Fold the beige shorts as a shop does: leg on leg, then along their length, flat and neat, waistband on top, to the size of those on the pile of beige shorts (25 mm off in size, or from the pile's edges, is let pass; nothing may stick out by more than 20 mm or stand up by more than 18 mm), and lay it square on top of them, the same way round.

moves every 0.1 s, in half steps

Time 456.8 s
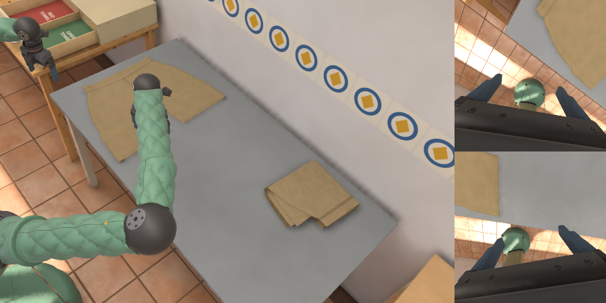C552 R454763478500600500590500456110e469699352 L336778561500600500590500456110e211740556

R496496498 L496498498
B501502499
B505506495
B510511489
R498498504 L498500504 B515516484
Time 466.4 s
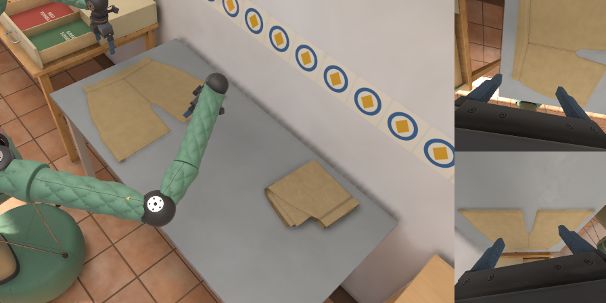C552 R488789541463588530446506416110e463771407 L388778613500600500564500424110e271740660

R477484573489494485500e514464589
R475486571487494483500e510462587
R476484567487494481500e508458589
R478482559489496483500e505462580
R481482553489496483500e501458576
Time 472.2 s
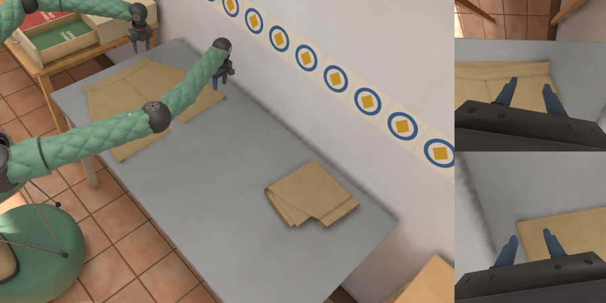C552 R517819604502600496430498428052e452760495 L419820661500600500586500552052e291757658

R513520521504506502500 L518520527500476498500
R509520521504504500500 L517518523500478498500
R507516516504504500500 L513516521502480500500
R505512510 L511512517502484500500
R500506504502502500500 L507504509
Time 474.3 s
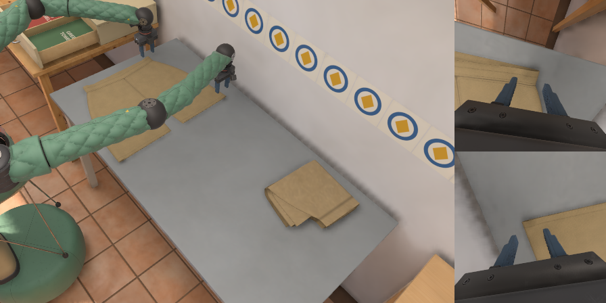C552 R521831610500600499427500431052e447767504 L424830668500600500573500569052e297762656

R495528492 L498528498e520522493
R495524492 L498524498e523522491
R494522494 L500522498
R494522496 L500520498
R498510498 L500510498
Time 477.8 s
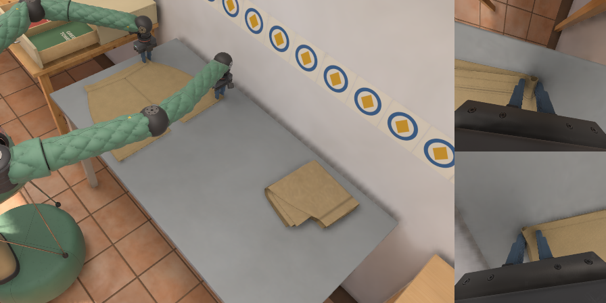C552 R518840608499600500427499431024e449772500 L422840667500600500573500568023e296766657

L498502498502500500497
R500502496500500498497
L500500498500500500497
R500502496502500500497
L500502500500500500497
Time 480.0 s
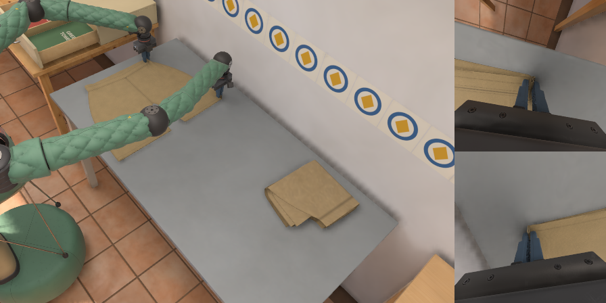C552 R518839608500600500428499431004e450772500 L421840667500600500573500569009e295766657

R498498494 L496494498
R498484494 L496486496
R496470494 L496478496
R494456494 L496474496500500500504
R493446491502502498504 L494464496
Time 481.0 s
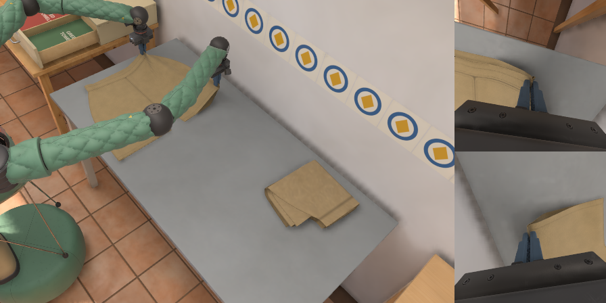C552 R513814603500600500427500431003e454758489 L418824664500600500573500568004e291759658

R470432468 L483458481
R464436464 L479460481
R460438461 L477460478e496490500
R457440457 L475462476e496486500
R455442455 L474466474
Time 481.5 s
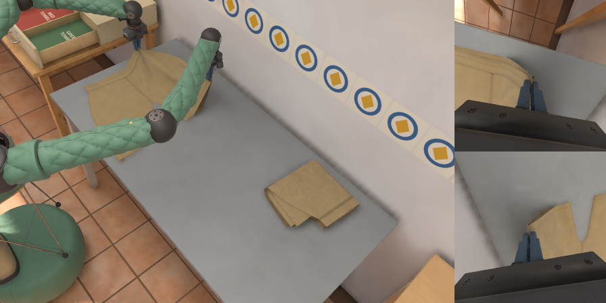C552 R502798593501600500427501431003e459748474 L412815658500600501573499569004e285754659

R451448451 L474468472
R449452451 L472470470
R447458446 L470472470
R444460444 L468474470
R438464442 L466476466
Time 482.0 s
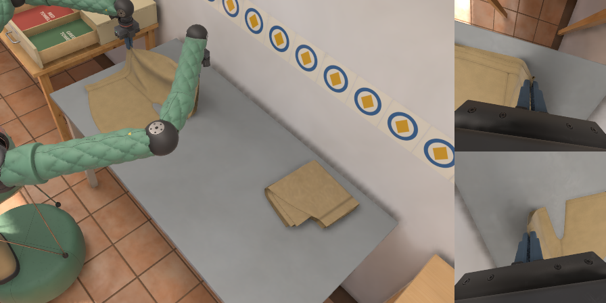C552 R488786579501600500427501431003e462742456 L404808650500600501573499568004e278751661

R438470442 L466480466
R438474440 L464484466
R440480442e503498456 L464486468
R440486442e501496456 L466488468
R441490446 L470492470e490500501
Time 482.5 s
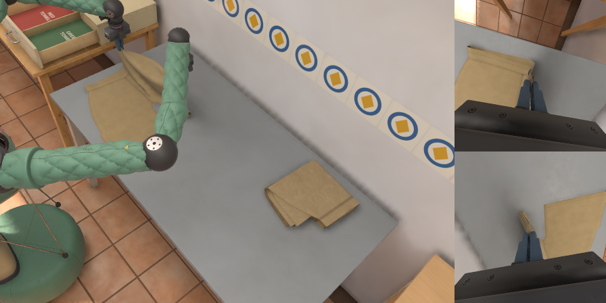C552 R471781563501600500427501431003e462740438 L395804642500600501573499568004e270750662

R447494450 L470494472e490498501
R457496457 L473494476
R466498468 L481498481
R477498480 L489498487
R491498491
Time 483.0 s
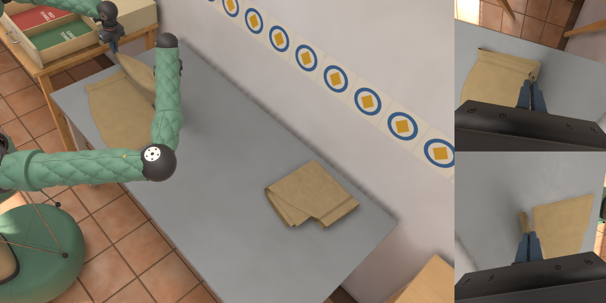C552 R462781555500600500427500431003e462740429 L390804637500600501573500569004e266749662

hold
R498498498
hold
hold
hold
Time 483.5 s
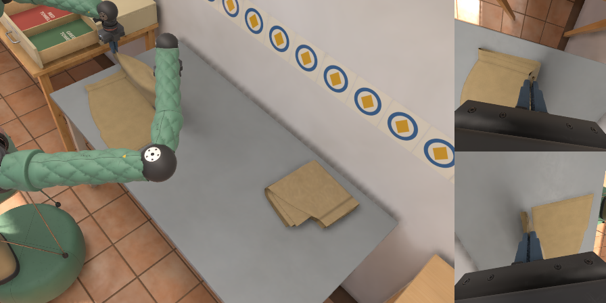C552 R462781555500600500427500431003e462740429 L390804637500600500573500568004e266749662

L496496500
hold
hold
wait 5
R487496491 L492496493
R473498480 L485496489
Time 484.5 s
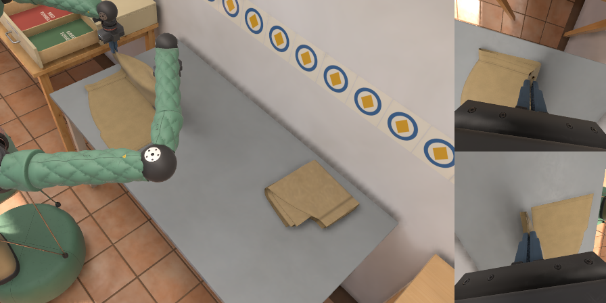C552 R461781554500600500427500431003e462740428 L389804637500600500573500568004e265749662

R460500467 L477498480
R453504459 L471500476
R447510452 L470504472
R445514448e498510468 L470506470
R443520446e498512466 L468510470
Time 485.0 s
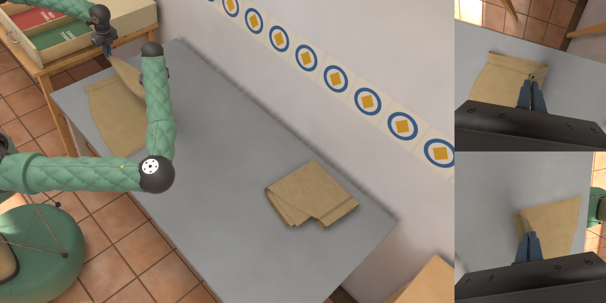C552 R448784543500600500427501431003e462741418 L382805630500600501573499568004e260750663

R441526446e498516464 L466512470
R441530446e498518466 L466516470
R443534446e498522466 L468518470
R447538450e498522470 L470520472
R449544453e498522474 L472524472e494510502
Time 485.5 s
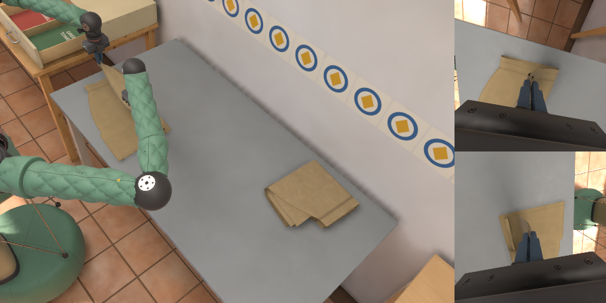C552 R433793529500600500427501431003e460746406 L374810622500600501573499569004e254752663

R453548457e500526476 L474526474
R455550457e500528476 L473526476
R460550463e499524482 L477526478
R464550468 L479528483
R470552472 L481530485
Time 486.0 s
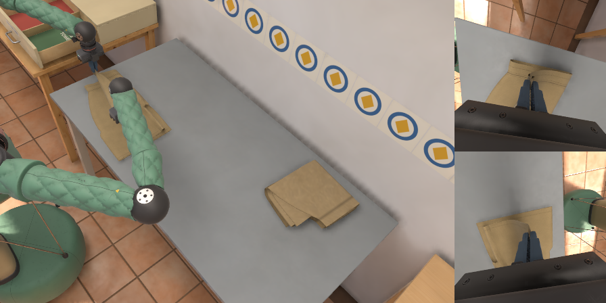C552 R421807519500600500427500431003e459752398 L367819616500600501573500568004e251755663

R473550476 L485528487
R475550478 L487528487
R481548481 L489526489
R485546485e502518500 L491524491
R489540489 L492520493
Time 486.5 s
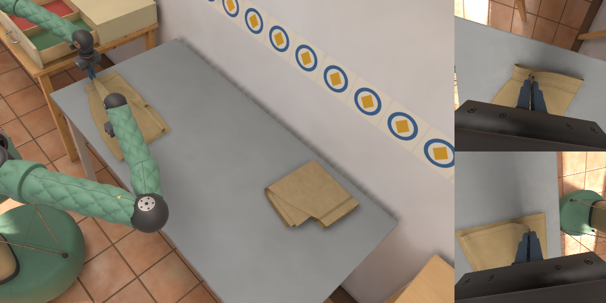C552 R416822513500600500427500431003e459758395 L364827613500600500573500568004e250759664

R491536491 L492520495
R490536493 L494520496
R492528495 L496514498
R496524496 L496512498
R496520496 L496510498
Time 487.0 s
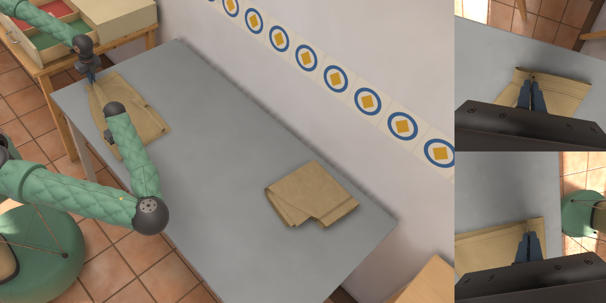C552 R414831512500600500427500431003e459762395 L363832613500600500573500568004e249761664

R498514498 L498508498
R498508500
hold
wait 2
L498498500
R502498502 L500498502 B499500500
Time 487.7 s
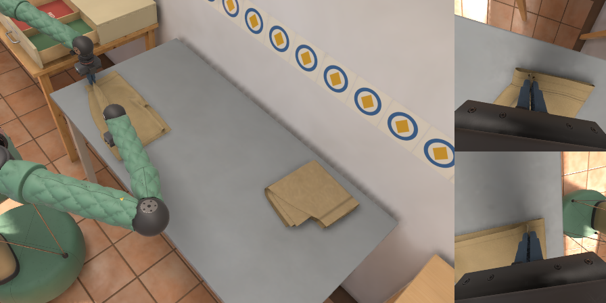C552 R414834512500600500427500431003e459763395 L363833612500600501573500568004e250762664

R504498504 L502498504 B497499500
R504496506 L504496506e508494501 B495499500
R504496506e503496516 L505496508 B494499500
R507496510 L507496510 B493499500
R509496515 L509496515 B492498500
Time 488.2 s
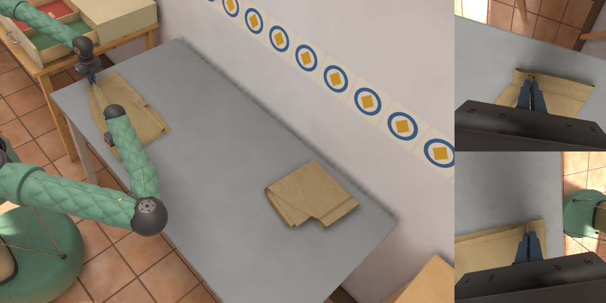C552 R414834512500600500427500431003e458763395 L363834613500600500573500568004e248761662

R511498515 L511496517 B491498500
R513498515 L513498517 B489498500
R513498519 L513498517 B488497500
R513496519 L513496519 B487497500
R517498521 L517498521 B486497500
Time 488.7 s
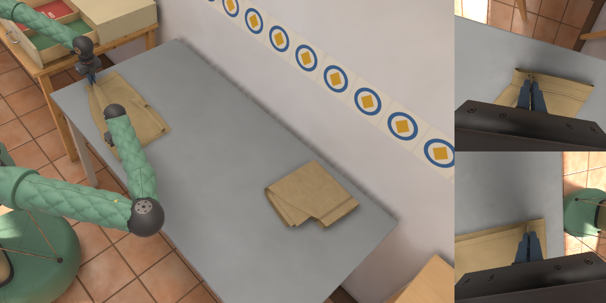C552 R414833512500600500427500431003e455763394 L363833613500600500573500568004e246762657

R517498523 L517498523e518500501 B486497500
R519498523 L517496523e516496501 B485497500
R519498523 L518498525 B485497500
R516498525 L516500525 B484496500
R518494525 L518494525 B484496500
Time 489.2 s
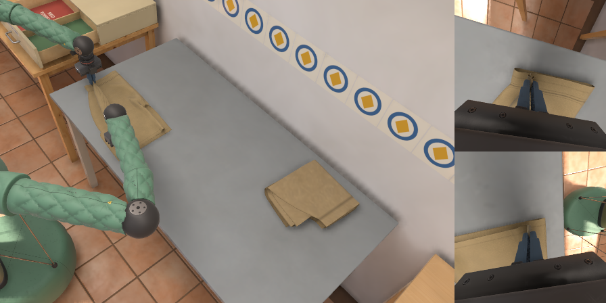C552 R414834512500600500427500431003e452762393 L364834613500600500573500568004e244761650

R518498525 L518496525 B483497499
R518498525 L518496525 B484497499
R519496523 L517496523 B485497500
R520498525 L520500525 B484496500
R517498523 L517498523 B485496500
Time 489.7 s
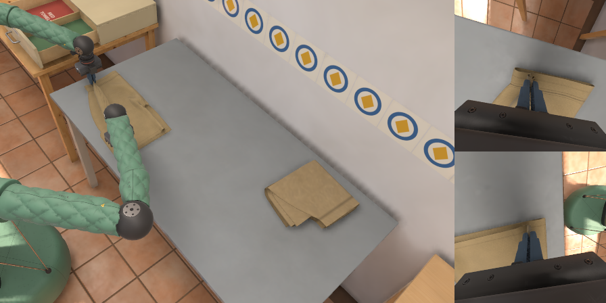C552 R415834512500600500427500432003e447762391 L364834613500600500573500568004e242762643

R517498521e504496530 L517496521 B486497500
R517498521 L517496521 B486498500
R515496521 L515498521 B486497500
R511496517 L511498519 B488497500
R513498515 L513496517e520502499 B489498500
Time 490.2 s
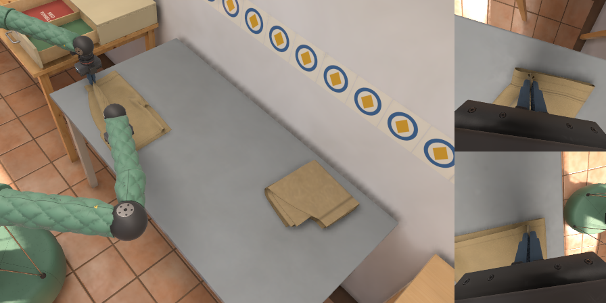C552 R414833512500600500427500432003e443761390 L364833613500600500573500568004e240762637

R513498515 L513498515e520500499 B490498500
R509496513 L509498513e518502499 B492498500
R507500510 L507498510e516506499 B493498500
R505498508 L505496508e514504499 B493499500
R504496504 L504496506 B495499500
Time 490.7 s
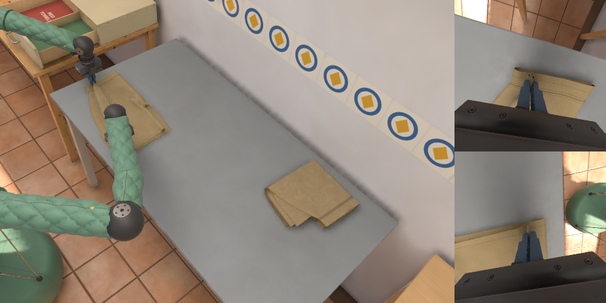C552 R414834512500600500427500431003e441761389 L364834613500600500573500568004e240761633

R502496504 L502496504 B497499500
hold
L500498500
hold
hold
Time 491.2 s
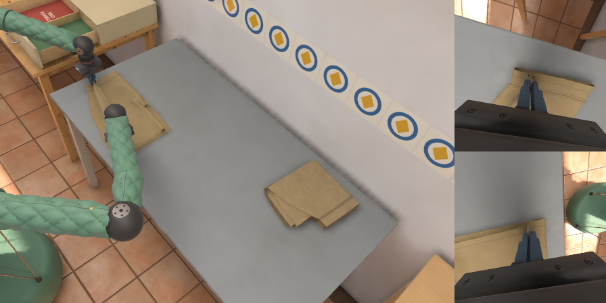C552 R415834512500600500427500431003e440761389 L364834613500600500573500568004e240761632

L498496498
hold
hold
R500498498504500494500 L498498500506500494500
R500498498511500489500 L498498498511500489500
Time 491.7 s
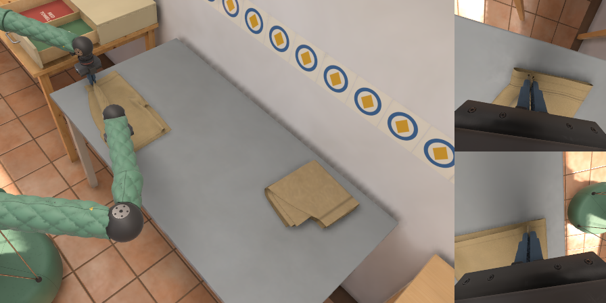C552 R415834512503600502427504432003e440761389 L364834613503600503573496568004e239761632

R498498498515500485500 L498496498513500485500
R498498498517500483500 L498496498515500483500
R500500500517500481500 L500498498517500481500
R502502500519500479500 L500500500521500479500
R502502500522500477500 L500500502522500477500
